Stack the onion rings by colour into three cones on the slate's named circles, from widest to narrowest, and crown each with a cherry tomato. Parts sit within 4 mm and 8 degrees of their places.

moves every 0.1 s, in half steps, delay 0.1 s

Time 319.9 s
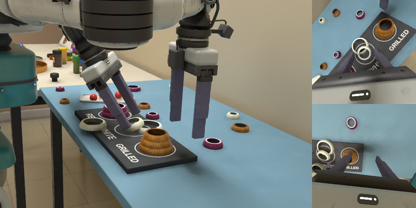C517 R520568435500600500539500408095e489505367 L489580477552585501477515404076e436524549

L504510501
L502510501
L502508501
L501506502
Le502494499
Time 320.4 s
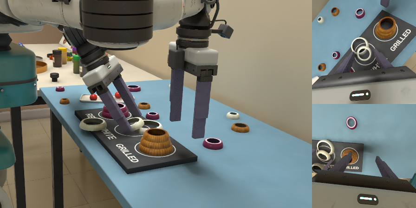C517 R520568435500600500539500408095e489505367 L490583477552585501477515404076e436525549

L500500500
hold
hold
hold
L500500500499498502480
hold
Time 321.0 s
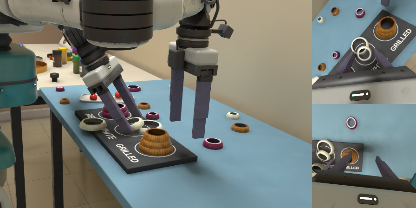C517 R520568435500600500539500408095e489505367 L490583477552585501477515404076e436525549

L500500500500500500500
hold
hold
hold
L500496500
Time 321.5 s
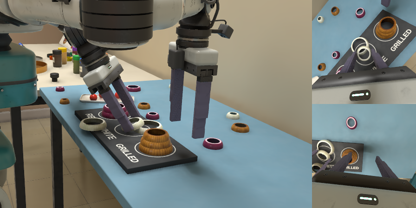C517 R520568435500600500539500408095e489505367 L490583477552586501478515404058e436525549

R499500504 L500486500
R495498511500498500500 L500474500
R491498520500496500500 L500466500
R489498526500494500500 L499462502
R486498531500494500500 L493464511499496502500
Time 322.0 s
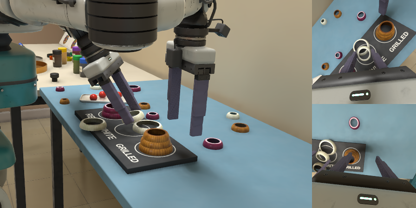C517 R519568438500600500541500409095e491506368 L490578477552586501478515404057e436523549

R483496535500496500500 L483468525499490504500e498482514
R482496537500496500500 L471472546498484506500e492480531
R484498537500494500500e522504526 L458478564498480506500e482490543
R484500537 L451482578498478508500
R482498537500496500500 L445486585498478508500
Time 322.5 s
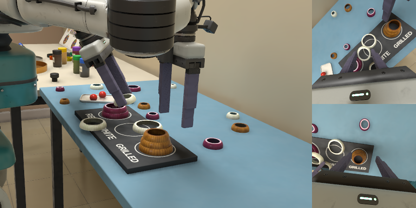C517 R515567448500600500546500411095e497508375 L483569489548588506490513401057e434519556

R483500535500494500500 L442492588496478507500
R485500535502494501500 L442494588496478507500e453478570
R484502537 L442498588497478510500e448466573
R482502537500496500500 L442498588497478510500e439484569
R482504537500494500500 L442500588496478509500e426502567
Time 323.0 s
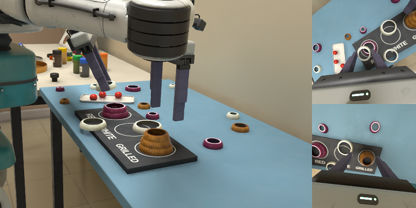C517 R510567458500600500549500413095e502511383 L467566513540591512509509401057e422516575

R482506537500494500500 L441502590496478507500e417504565
R485506535500496500500 L442502588496478507500e412498558
R485508535500496500500 L442504586496478507500e405494554
R484514537500496500500 L442504588494478507500e390496550
R482516537500494500500 L442504588494478507500
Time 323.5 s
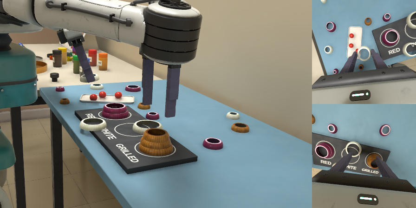C517 R505569468500600500553500415095e507514393 L451567537531594514529505404057e398515592

R482518537500494500500 L442504588494478507500
R485522535500496500500 L445504585495480505500
R486522531502496501500 L449504576495480505500
R487520526502496501500 L458504564495480505500
R492518516500496500500 L472502542497484503500
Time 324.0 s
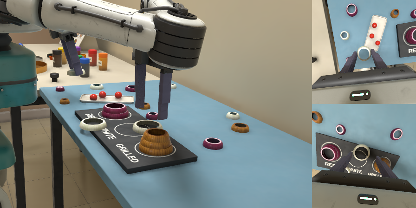C517 R501575478500600500557500418095e510518403 L435568560524596513547500412057e365513599

R496514509 L483502525499490504500
R499508504 L493500511
L499500504
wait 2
R500502500
R500506500
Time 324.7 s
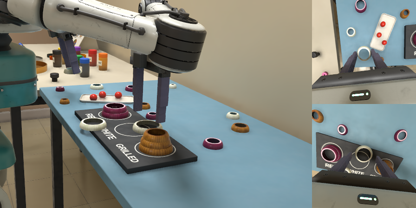C517 R500577479500600500558500419095e510519406 L432568565521597514553500415057e357512599

R500510500
R500510500
R500510500
R500512500
R500512500
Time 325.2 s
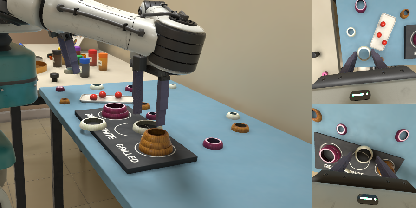C517 R500579479500600500558500419095e510520406 L432568565521597514553501415057e357512599

R500510500
R500510500
R500512500
R500512500
R499512502
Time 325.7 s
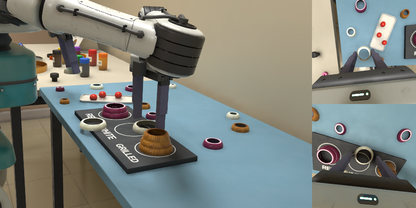C517 R500583479500600500558500419095e510522405 L432568565521597514553501415057e357512599

R499512502
R500510500
R501508498
hold
R500502500
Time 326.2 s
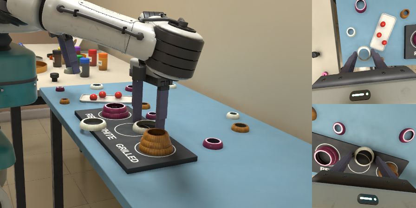C517 R500586480500600500558500419095e509523405 L432568565521597514553501415057e357512599

hold
hold
R500500500500500500479
hold
hold
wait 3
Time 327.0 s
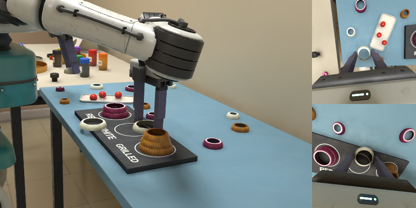C517 R500586480500600500558500419080e509523405 L432568565521597514553501415057e357512599

hold
R500490500
R500474500
R496466499
R488470497
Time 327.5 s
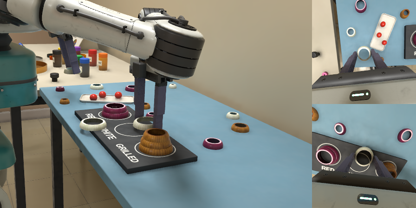C517 R500582480500600500558500419075e510522405 L432568565521597514553501415057e357512599

R474482495e503490497
R457496491e501496496
R457506491499498502500e500500500
R470514494e499510498
R484516498e498510499
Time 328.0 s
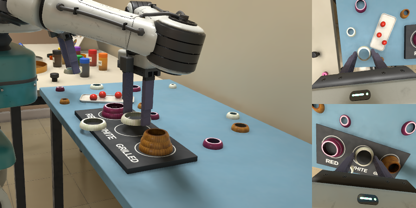C517 R492580478500600500559500419075e510520405 L432568565521597514553501415057e357512599

R494518498
R498514499
hold
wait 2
R502502501
R502508501500502500500
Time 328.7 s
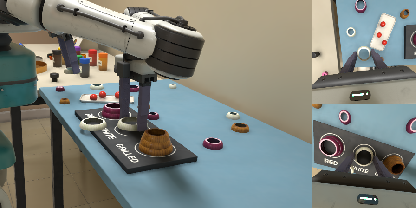C517 R490583477500600500559500419075e510522405 L432568565521597514553501415057e357512599

R500512500
R500510500
R500508500
hold
hold
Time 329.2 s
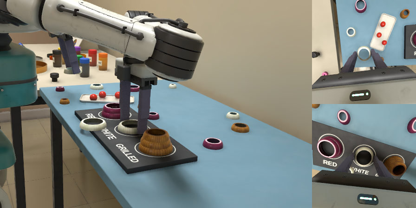C517 R490585478500600500558500419075e509523405 L432568565521597514553501415057e357512599

R500500500501500498518
hold
hold
hold
hold
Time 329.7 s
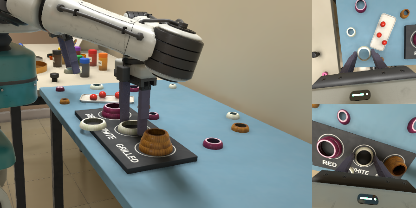C517 R490586478500600500558500419085e509523405 L432568565521597514553501415057e357512599

hold
hold
R500492500
R500478500
R492470500499498502500
R479466501497494503500
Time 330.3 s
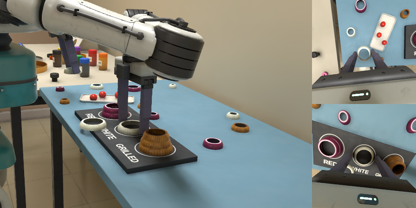C517 R490584478500600500558500419093e510522405 L432568565521597514553501415057e357512599

R455468505494486507500
R428474506491480510500
R413482508491476512500e510498565
R409492507489474512500e512484573
R426500505489480510500e505492567
